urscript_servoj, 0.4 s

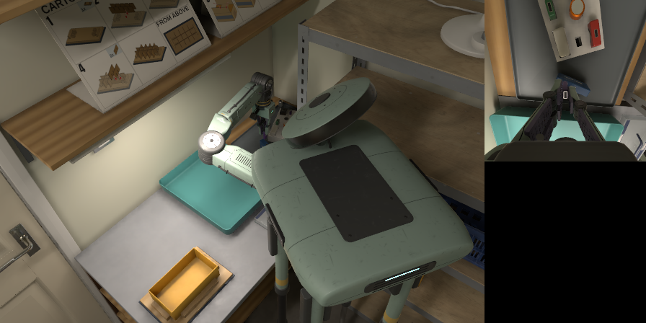R joints -50 103 82 103 -104 -95 -1, 714 -27 116, 0 0 -100, -81 -59 0, 9. Torso joints 618. Base. Camera -563 380 1300, 68 -15 -71, -30 -95 -9
servoj([-0.8714, 1.7915, 1.4249, 1.7951, -1.8193, -1.6558, -0.0092])
rq_move(236)
set_torso([0.618])
set_base([0.000, 0.000, 0.0000])

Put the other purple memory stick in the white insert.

servoj([-0.7310, 1.8039, 1.4663, 1.6817, -1.8114, -1.6462, -0.2191])
rq_move(241)
set_base([0.000, 0.000, -0.0001])
